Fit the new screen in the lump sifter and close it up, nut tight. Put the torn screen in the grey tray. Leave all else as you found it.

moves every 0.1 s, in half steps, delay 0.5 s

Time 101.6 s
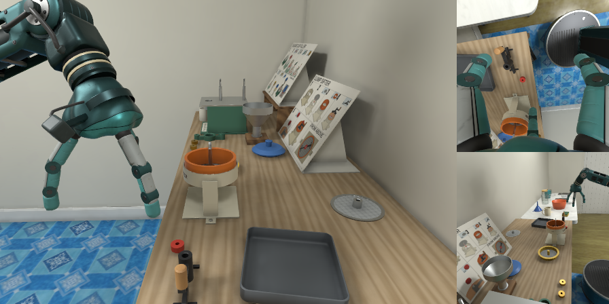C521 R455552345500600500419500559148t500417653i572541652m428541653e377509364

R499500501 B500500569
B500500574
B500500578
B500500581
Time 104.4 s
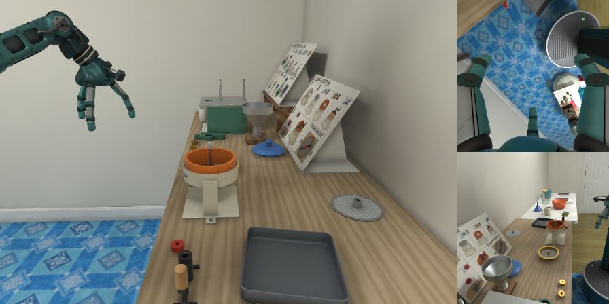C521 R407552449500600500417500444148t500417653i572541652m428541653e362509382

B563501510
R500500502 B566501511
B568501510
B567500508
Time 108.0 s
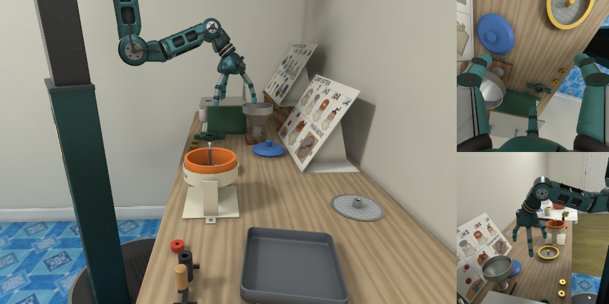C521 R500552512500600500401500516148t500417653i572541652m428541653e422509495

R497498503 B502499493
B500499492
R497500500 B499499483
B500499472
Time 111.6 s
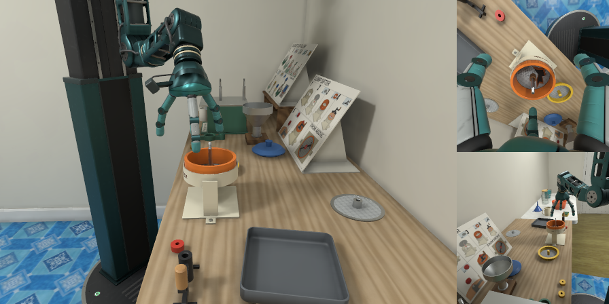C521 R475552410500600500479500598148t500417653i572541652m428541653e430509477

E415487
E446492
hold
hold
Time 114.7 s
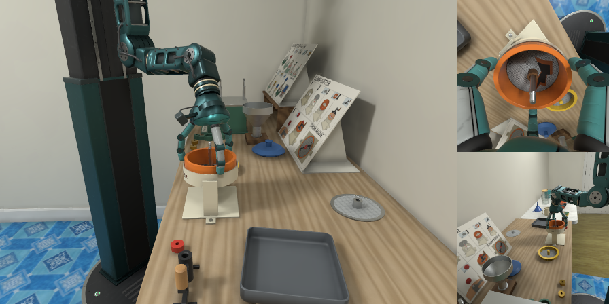C521 R485570419500600500463500593127t500428653i562536652m438536653e428509478

R502478499
R500452500
R500426500
R500412500
R500412500
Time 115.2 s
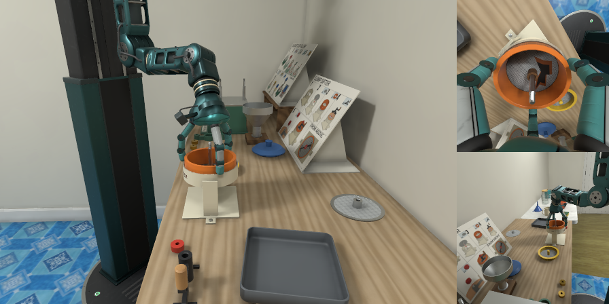C521 R485570419500600500463500593124t500429654i560535653m439535653e428509478

R500428500
R502450499
R502474499
R500490500
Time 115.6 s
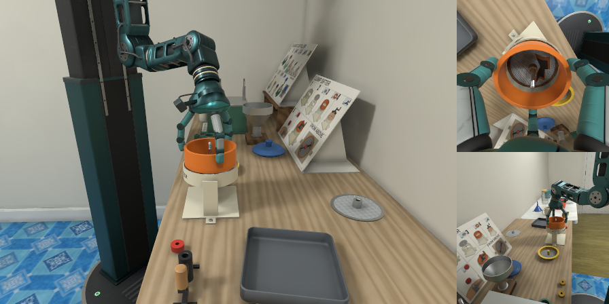C521 R485561419500600500463500593123t500429654i560535653m439535653e428509478

hold
hold
R522500505500494500500
R547500513500486500500
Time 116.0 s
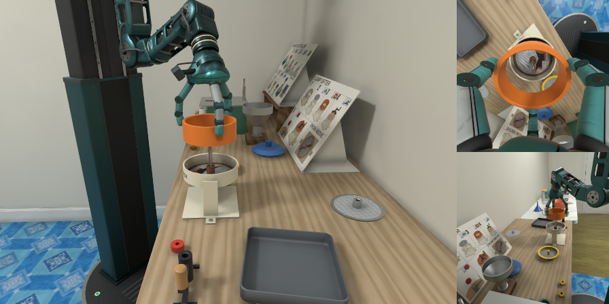C521 R485546419500600500463500593123t500429654i560535653m439535653e430509476

R575500518500478500500
R593502524500474500500
R599520525500474500500
R591540526502476499500
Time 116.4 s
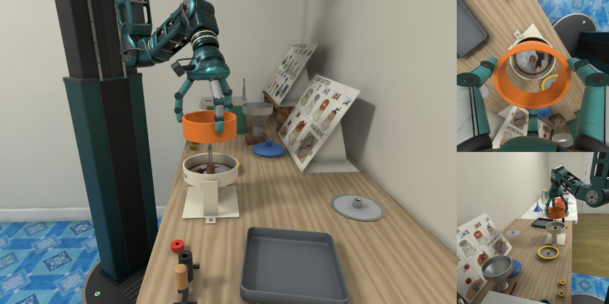C521 R485544419500600500463500593123t500429654i560535653m439535653e431509476

R580558522502480499500
R573570520500484497500
R572576518500486497500
R571578519500486497500
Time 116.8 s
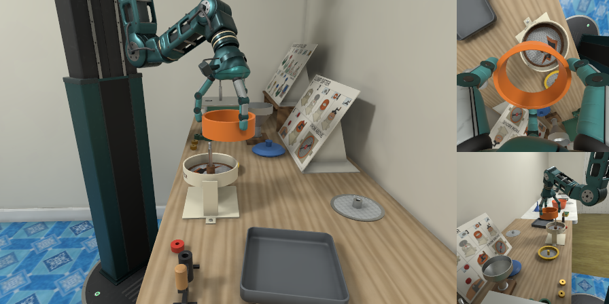C521 R499545423499600500450500587123t500429654i560535653m439535653e438508472

R567582518499488498500
R558586514499490498500
R539588509500492497500
R518586503
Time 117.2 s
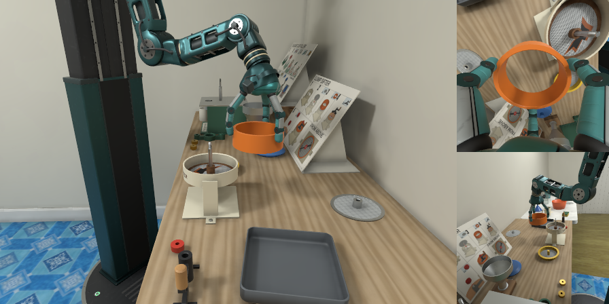C521 R517556428499600500438499578123t500429654i560535653m439535653e447507469

R503576500
R499560498
R497538500
R498520501
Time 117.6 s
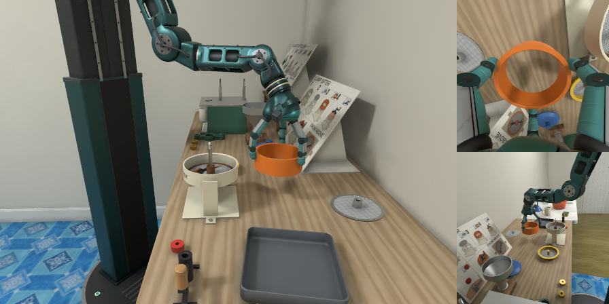C521 R531574432499600500431499572123t500429654i560535653m439535653e459503466

hold
hold
hold
hold
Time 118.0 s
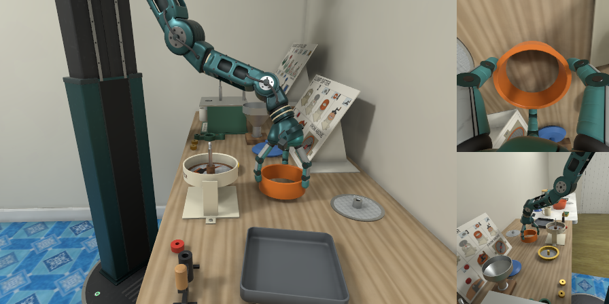C521 R534590432500600500429499571123t500429654i560535653m439535653e467499464

R500502500t500510501i483491501m516491501
Rt500499500i500500501m500500501
Ri501500500m499500500
Rt500499500i501501500m499501500
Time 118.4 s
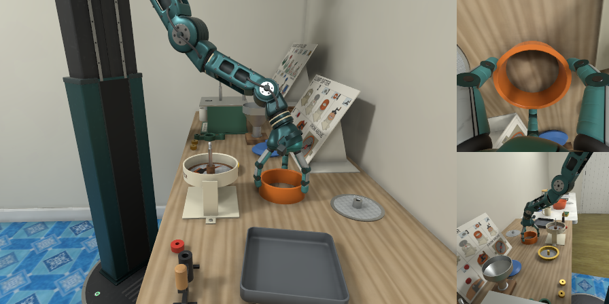C521 R534592432500600500429500571123t500429654i560535653m439535653e469498463

Rt500499500i501501500m499501500
Rt500498500i502501500m498501500
Rt500491499i508505500m492505500
hold
hold
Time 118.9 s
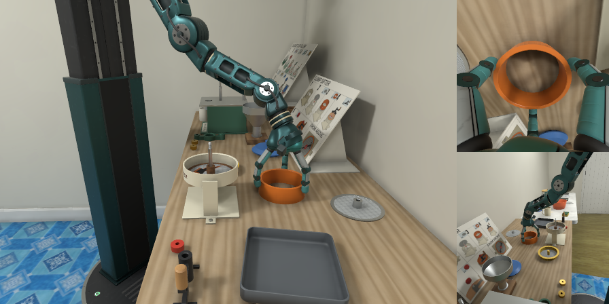C521 R534592432500600500429500571128t500427654i562536653m438536653e469498463

Rt500499500
hold
hold
R500486497
R500464497
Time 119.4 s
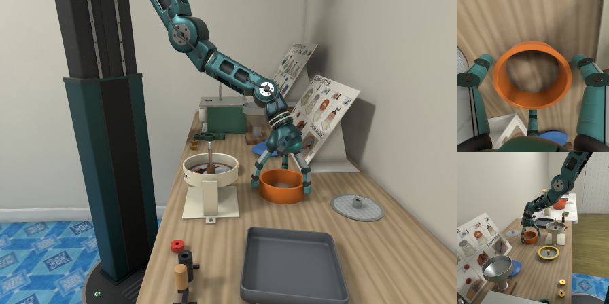C521 R534592432500600500429500571146t500418653i570540653m430541653e469498463

R493440498500502500500t500506500i495497500m504498500
R485416497t500512500i491495500m508495500
R469406494500504500500i490494499m509495499
R454408489501508502500t500508499i491495499m508495499
R443414485501512502500t500505499i490494499m508495499
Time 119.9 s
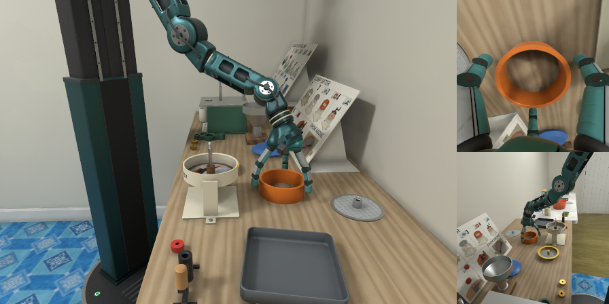C521 R534590432500600500429500571147t500418653i571541653m429541653e469498463

R436418483500512503500t500504500i489494500m510494500
R427428480500514503500t500505500i488493500m510494500
R420440478501518502500t500507500i488493501m511494500
R410456476501522502500t500508500i489494500m510494500
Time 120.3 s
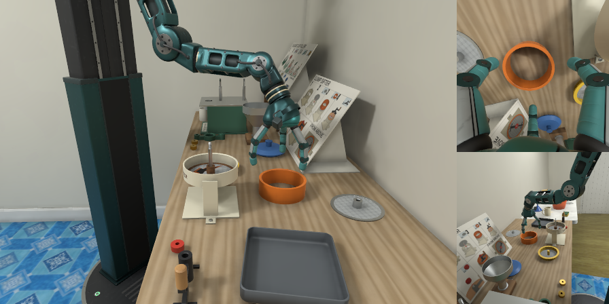C521 R531575431501600500431501572128t500429653i562536653m436537653e457504467

R403474474500526503500t500508500i489494500m510494500
R399492472500528503500t500508500i490494500m510494500
R397504473500528503500t500509500i490494500m510494500
R414526478498522501500t500509500i490494500m510494500
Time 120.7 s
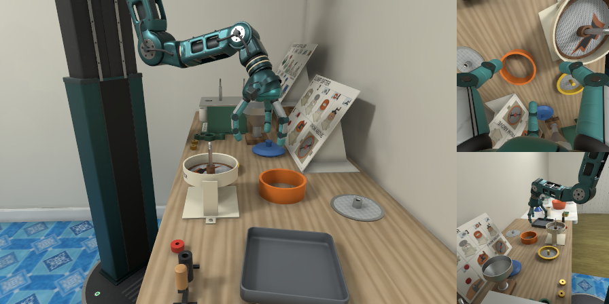C521 R515556427501600500438501579103t500436653i548528652m449530653e446507469

R447554487500514500500t500511500i490494500m510494500
R476574494t500512500i496498500m511494500
R495576497498502501500t500512500i496498500m506497500
R500570500t500512500i497498500m505497500
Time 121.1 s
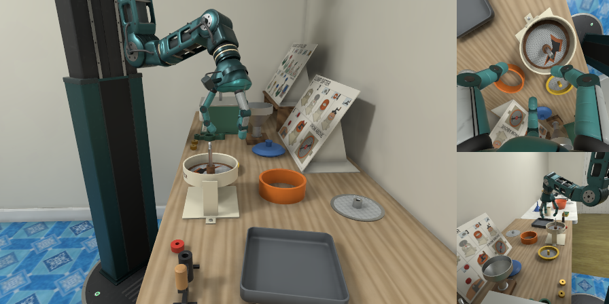C521 R495552422501600500454500589078t500446652i536521652m460523652e435509473

R501560502t500512500m503498500
R501546502t500505499i492496498m509495498
R500530500t500501500i499499500m502499500
R500518500t500503499i498499499m503499499
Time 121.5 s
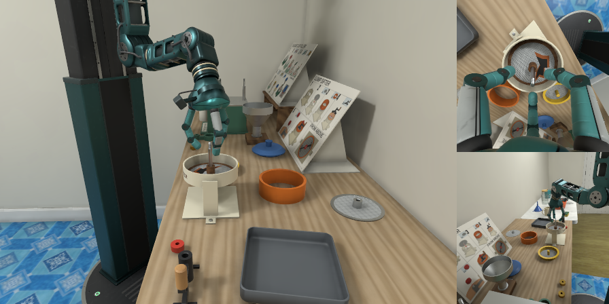C521 R485563419500600501462500593053t500459653i527515652m472516653e428509478

Rt500511497i490494496m510494496
Rt500501501i502501501m498501501
Rt500499501m496502501
Rt500500502i501501503m499500503
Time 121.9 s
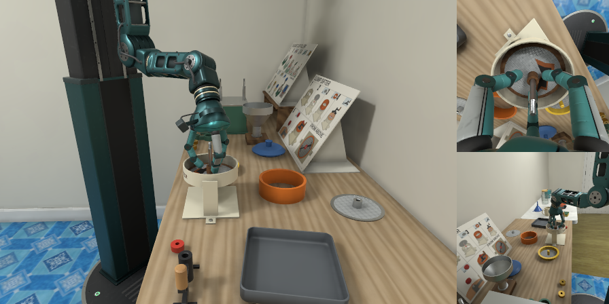C521 R485575419500600500462500593037t500470652i522513652m478513652e428509478

Rt500509500i493496501m503498501
Ri493496500m507496500
Rt500506497i492495496m508495496
Rt500501500i498499500m502499500
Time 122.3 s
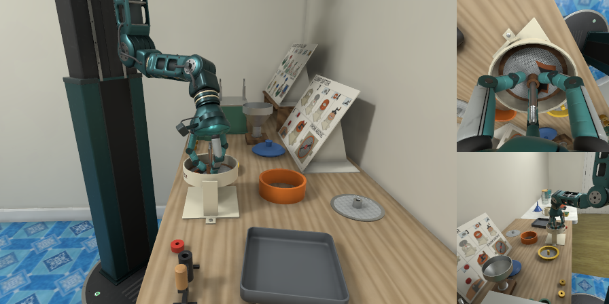C521 R485577419500600500462500593028t500475652i518511651m482510651e428509478

Rt500502500i496498499m503498499
Rt500509497i489493495m510494495
Rt500516492i480488487m519489488
Rt500519490i477486484m522487485
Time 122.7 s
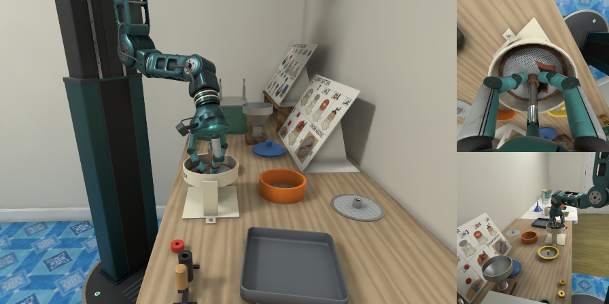C521 R485576419500600500462500593022t500481652i516509653m482510653e428509478

hold
R500494500t500519490
R500486500i477486484m521487486
R500466500i477486484
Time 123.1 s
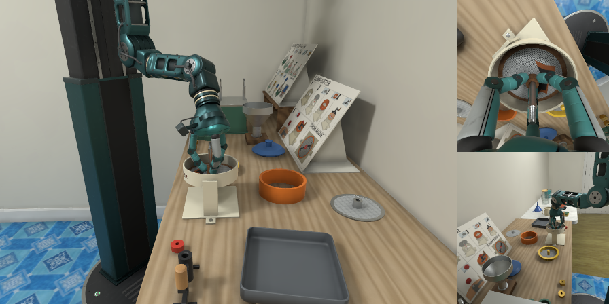C521 R485576419500600500462500593016t500483652i514508652m486508652e428509478

R500438500
R502418499
R502410499t500520489i477486484m522487486
R502416499i477486484
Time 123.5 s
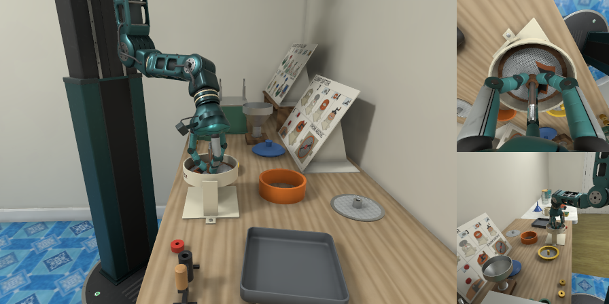C521 R485576420500600500462500593014t500483652i513507651m487508651e428509478

R500436500i477486484
R500460500i477485484m521487485
R500482500i477485484m521486485
Ri477485484m521486485
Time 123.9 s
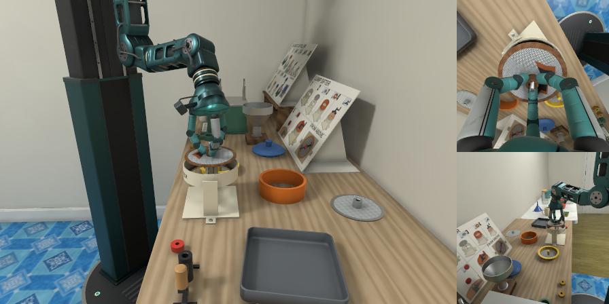C521 R485562419500600499462501593014t500483652i513507651m487508651e427509479

Ri477485484m521486486
Ri478485484m521486486
R507496489i478485484m521486486
R517492473i478485484m521486486
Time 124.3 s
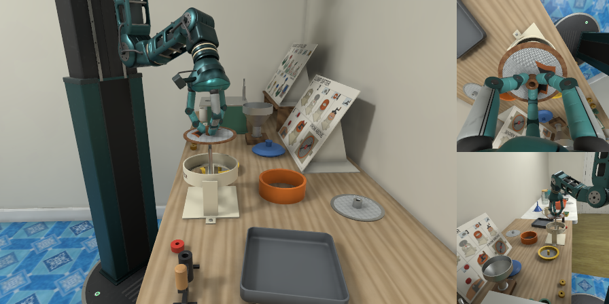C521 R485550419500600499462501593014t500483652i513507651m487507651e429509477

R530486452i478485484m521486486
R545482432i478485484m521486486
R553478420i478485484m521486485
R553476417500498500500i478485484m521486485
R553474417500498500500i478485484m521486485
